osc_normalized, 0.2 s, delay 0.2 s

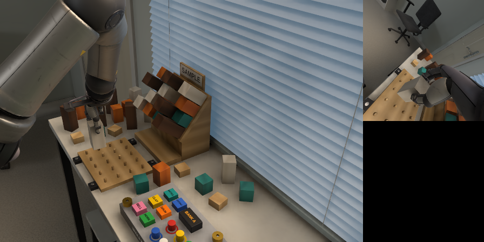R 332 81 880, 1 0 -100, 12 99 0, 31, tips 13 16 104, 20 60 105, 5 60 105, -9 36 47. Base. Camera 73 -740 1390, 47 71 -51, 83 -55 0

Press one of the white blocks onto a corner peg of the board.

[-0.018, 0.169, -0.133, 0.010, 0.005, 0.046, 0.59, 0.000, 0.000, 0.000, 0.000, 0.000, 0.000, 0.000, 0.000, 0.000, 0.000, 0.000, 0.000, 0.000, 0.000, 0.000]
